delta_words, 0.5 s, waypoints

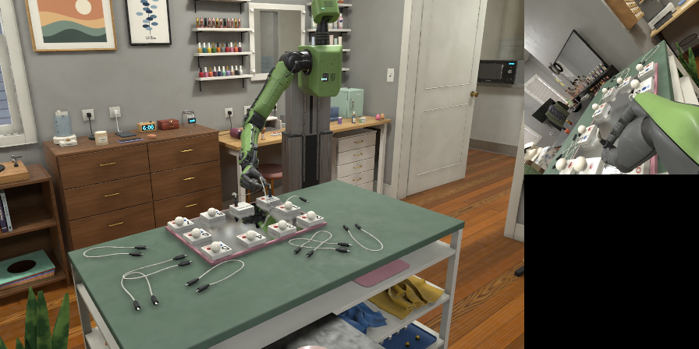R -10 493 1478, 67 23 -70, -73 6 -68, 0, tips 15 37 124, 16 58 125, 7 45 63, -10 43 56. Base. Camera 1415, -1 29 96, 100 2 0

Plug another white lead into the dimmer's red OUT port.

R right 1 down 27 near 1 cw 1t501512496i502489496m500500500r500500500 B500500500
